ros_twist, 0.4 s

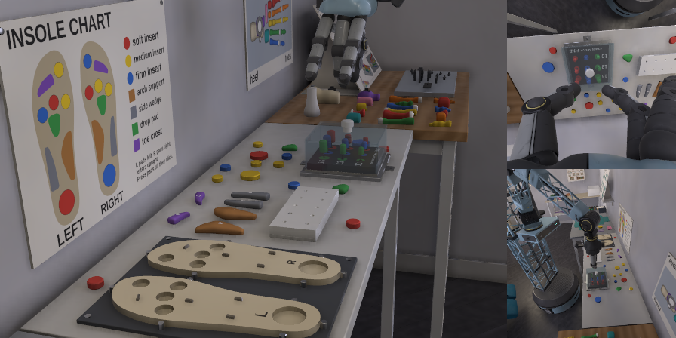R 699 -221 989, -1 5 -100, -25 97 5, 38, tips 0 -32 176, 30 122 159, 0 29 178, -30 125 157. Base. Camera 65 814 1210, 61 -72 -32, -77 -64 -3

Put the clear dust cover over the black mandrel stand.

finished: true
